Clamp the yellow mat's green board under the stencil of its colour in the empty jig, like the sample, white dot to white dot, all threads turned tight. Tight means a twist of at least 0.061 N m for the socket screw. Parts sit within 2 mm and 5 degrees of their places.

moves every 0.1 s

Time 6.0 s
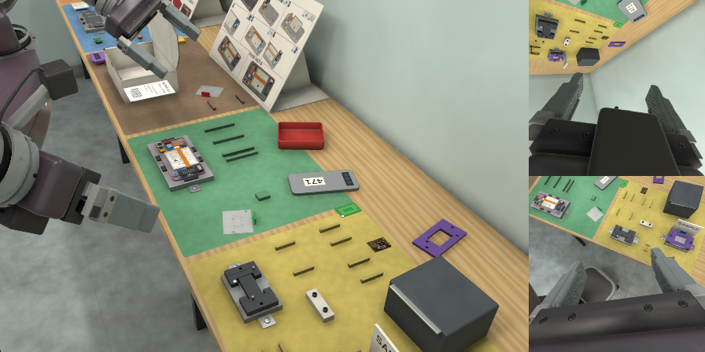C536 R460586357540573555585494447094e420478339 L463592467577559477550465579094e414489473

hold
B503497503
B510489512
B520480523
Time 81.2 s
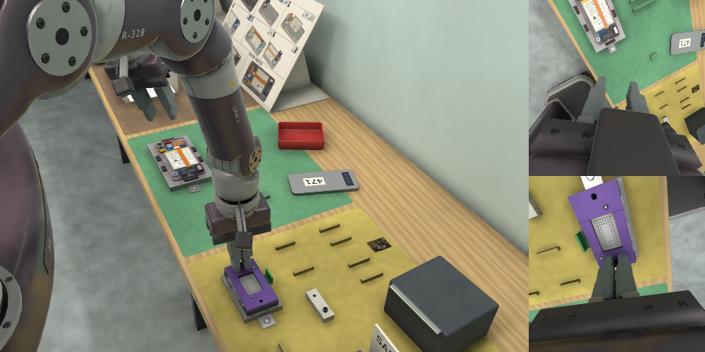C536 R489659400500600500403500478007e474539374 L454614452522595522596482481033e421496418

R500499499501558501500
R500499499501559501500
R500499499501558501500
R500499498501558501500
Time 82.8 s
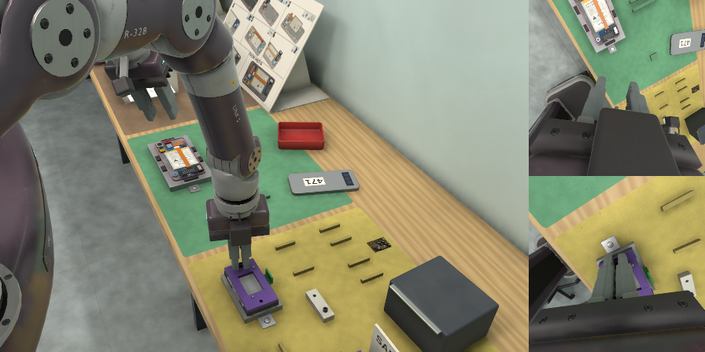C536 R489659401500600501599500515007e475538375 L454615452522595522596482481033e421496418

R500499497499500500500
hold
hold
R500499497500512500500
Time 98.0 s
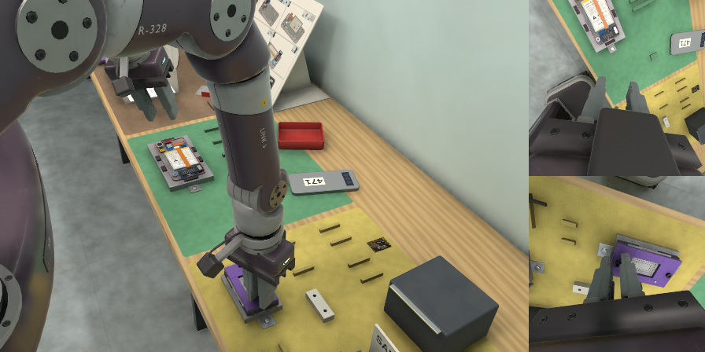C536 R497658381500600501414500552015e484534365 L454614452522595522596482481033e420496418

R500499499499442499500
R499499499499441499500
R499499499499442499500
R500499499499443498500
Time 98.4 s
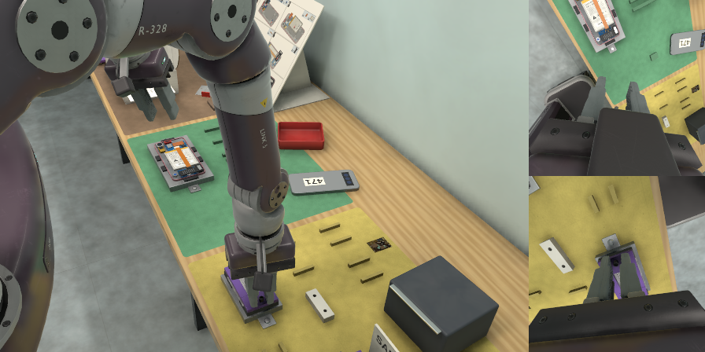C536 R497658381500600500406500465015e484534365 L454614452522595522596482481033e420496418

R500499499499443498500
R499499499499442499500
R499500499499442499500
R500500499499442499500
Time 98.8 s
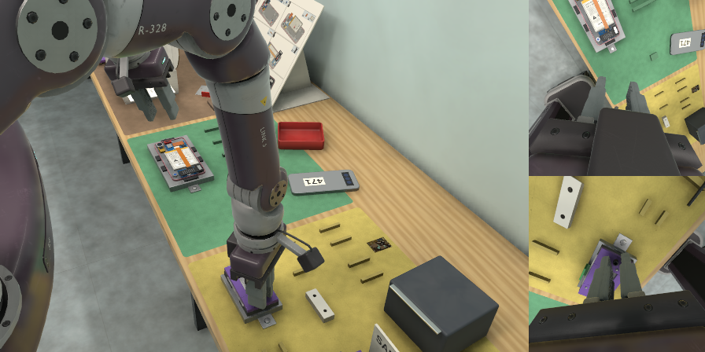C536 R497658381500600500469500405015e484534365 L454614452522595522596482481033e420496418

R500499499500442499500
R499499499500442499500
R499499499499446499500
R499499499499468500500
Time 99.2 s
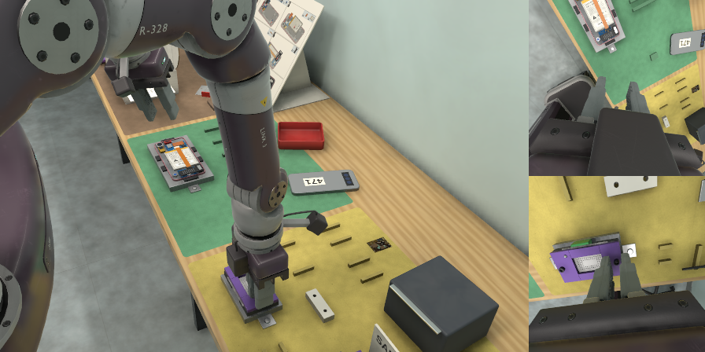C536 R497658381500600500552500415015e484534366 L454614452522595522596482481033e420496417

R500499499500489500500
hold
hold
R499500498500501500485
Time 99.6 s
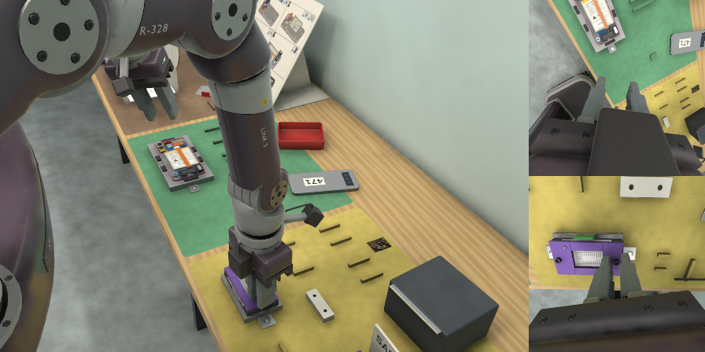C536 R497658381500600500561500420015e484534365 L454614452522595522596482481033e420496418

R499500499500505500500
R499499499501525500500
R500499499501547501500
R500499499501557501500
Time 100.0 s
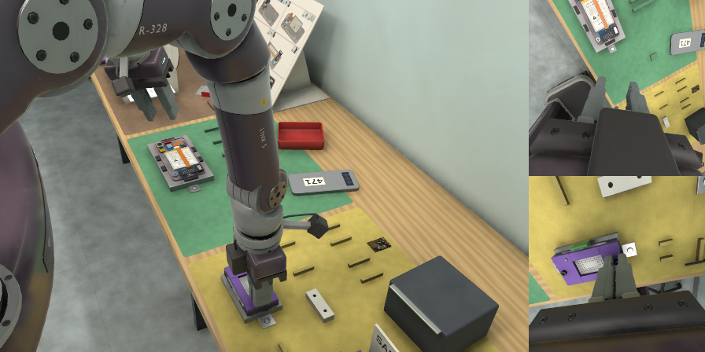C536 R497659382500600500527500404007e484534365 L454614452522595522596482481033e420496418

R500499498501558501500
R500499498501558501500
R500499498501559501500
R500499497501557501500
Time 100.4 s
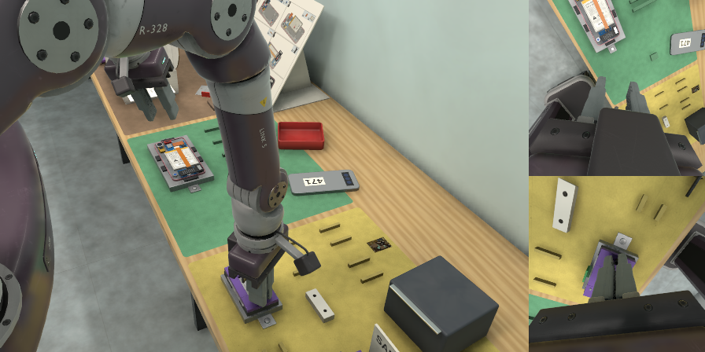C536 R497659382500600501440501420007e484534365 L454615452522595522596482481033e420496418

R500499497500557501500
R500499497500558501500
R499499497501558501500
R499499497501559502500
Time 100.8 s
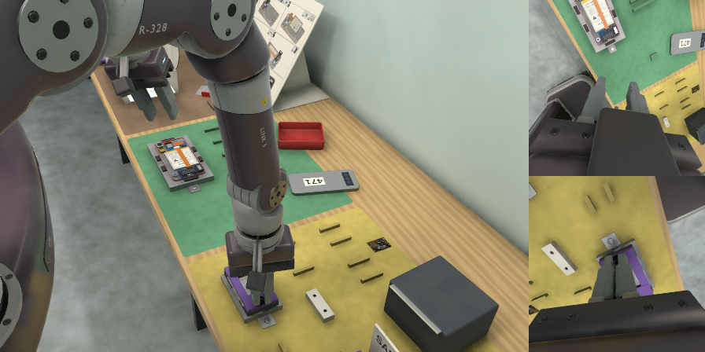C536 R498659382501600501400501495007e484534365 L454615452522595522596482481033e420496417

R499499496500559502500
R498499497500557501500
R499499497501558501500
R498499497501559502500
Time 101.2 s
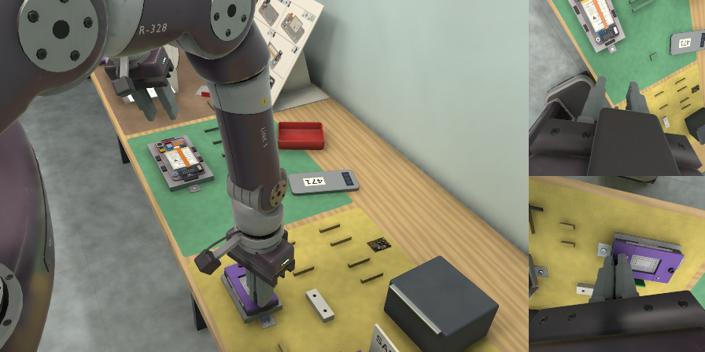C536 R498659382501600501434500576007e484534365 L454614452522595522596482481033e420496417

R498500498501558502500
R498500498501558501500
R498500498501558501500
R498500498501559502500
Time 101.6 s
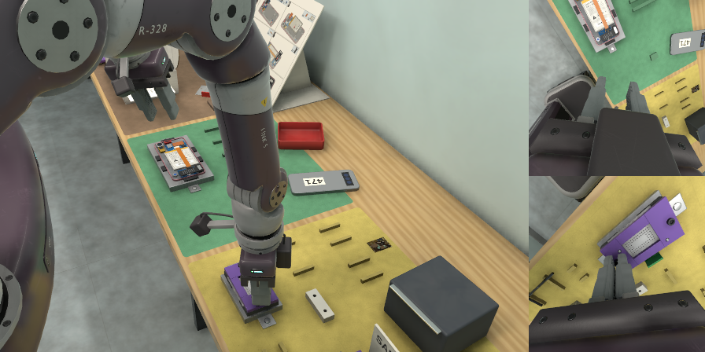C536 R498659382501600501518499598006e484534365 L454614452522595522596482481033e420496417

R498500498501559502500
R498500498501557501500
R498500498501558501500
R498500498501558502500
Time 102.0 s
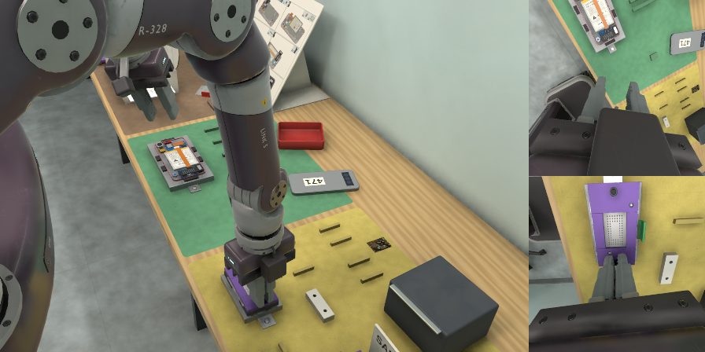C536 R498659382501600500588499547006e484534365 L454614452522595522596482481033e420496417

R498499498501558502500
R499499498501558501500
R499499498500554501500
R499499498500533501500
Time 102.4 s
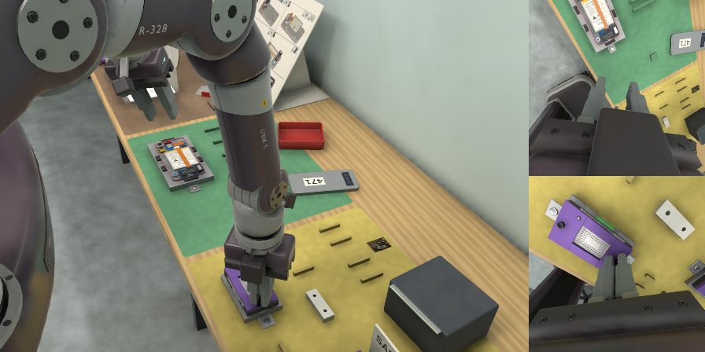C536 R498659382500600500593500463006e484534365 L454615452522595522596482481033e420496417

hold
R499499498500502500500
hold
hold
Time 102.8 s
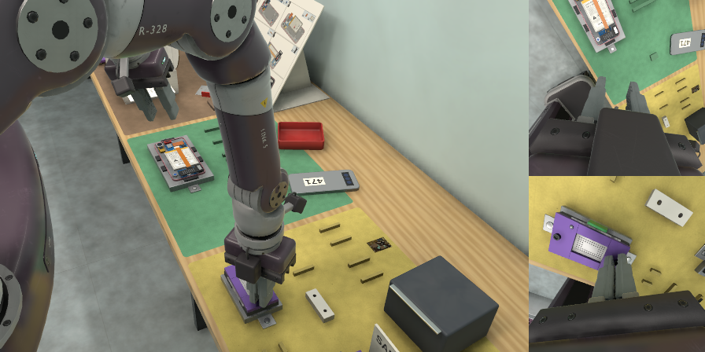C536 R498659382500600500588500453006e484534365 L454614452522595522596482481033e420496417

R499499498500474500510
R499499498499449499509
R499499498499442499500
R499499500499442499500
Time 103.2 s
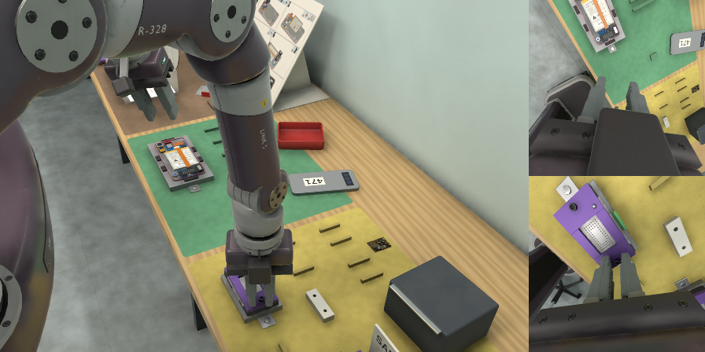C536 R497659381500600500600500501015e484534365 L454614452522595522596482481033e420496417

R500500500499442499500
R500500499499442499500
R500499499499442499500
R499499499499441499500
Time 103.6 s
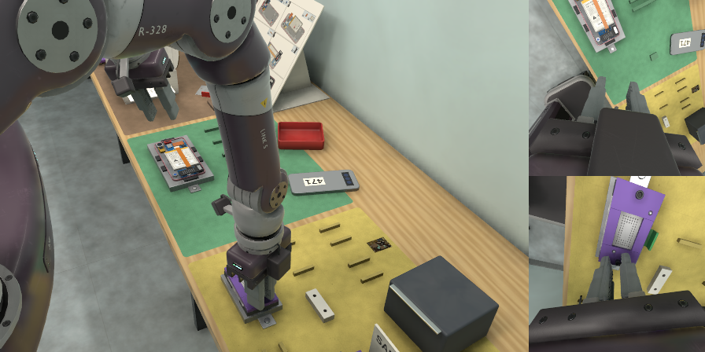C536 R497659381500600500552500585015e484534365 L454614452522595522596482481033e420496418

R499499499499442499500
R499499499499443499500
R500499499499442499500
R500499499499442499500
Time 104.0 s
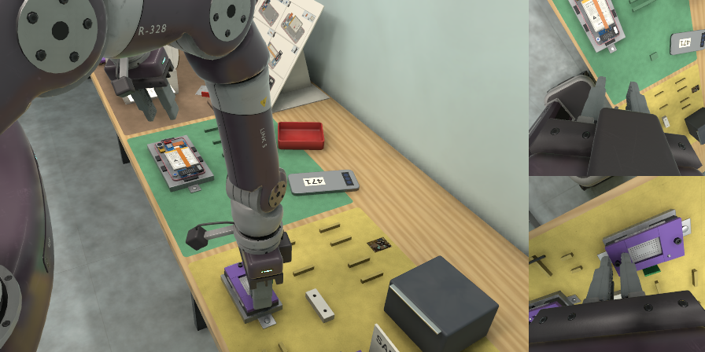C536 R497659381501600500466500594015e484534365 L454614452522595522596482481033e420496417

R500499499499442500500
R499499499499442500500
R499500499499441499500
R499500499499442499500
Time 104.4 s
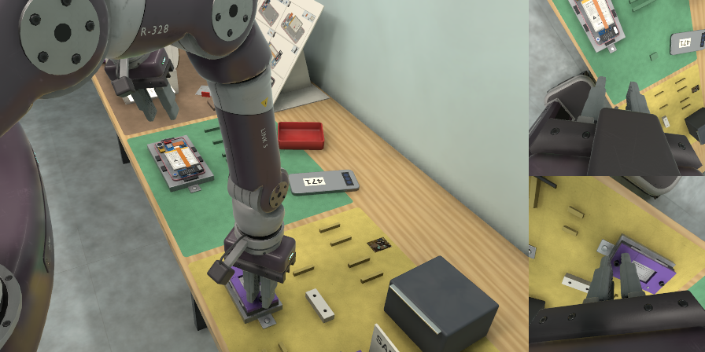C536 R497659381500600500405500531015e484534366 L454614452522595522596482481033e420496418

R499499499499442499500
R500499499500442499500
R500499499500442499500
R500499498499442498500
